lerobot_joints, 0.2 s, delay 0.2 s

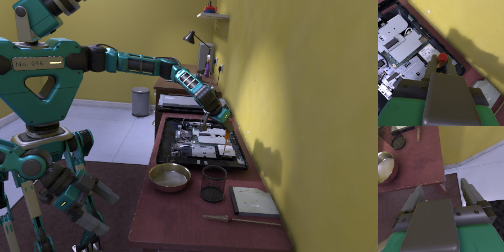R joints 83 30 -110 86 -111 20 -154, 582 -27 85, 48 57 -67, 72 -69 -6, 94. L joints 81 58 -89 78 43 -93 104, 526 537 166, 10 70 -71, 99 -14 0, 24. Torso joints 132. Camera 1057 -265 549, -63 68 -38, 71 70 8
{"right_j1.pos": 83.5, "right_j2.pos": 30.1, "right_j3.pos": -109.6, "right_j4.pos": 85.7, "right_j5.pos": -111.4, "right_j6.pos": 20.1, "right_j7.pos": -153.8, "right_grip.pos": 100, "left_j1.pos": 81.2, "left_j2.pos": 58.1, "left_j3.pos": -89.1, "left_j4.pos": 77.9, "left_j5.pos": 43.2, "left_j6.pos": -93.2, "left_j7.pos": 103.8, "left_grip.pos": 25, "t1.pos": 132.1}

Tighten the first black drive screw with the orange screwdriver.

{"right_j1.pos": 83.3, "right_j2.pos": 30.0, "right_j3.pos": -109.6, "right_j4.pos": 85.6, "right_j5.pos": -111.6, "right_j6.pos": 20.0, "right_j7.pos": -153.8, "right_grip.pos": 100, "left_j1.pos": 81.9, "left_j2.pos": 52.2, "left_j3.pos": -89.5, "left_j4.pos": 68.2, "left_j5.pos": 45.3, "left_j6.pos": -98.3, "left_j7.pos": 109.2, "left_grip.pos": 0, "t1.pos": 133.2}
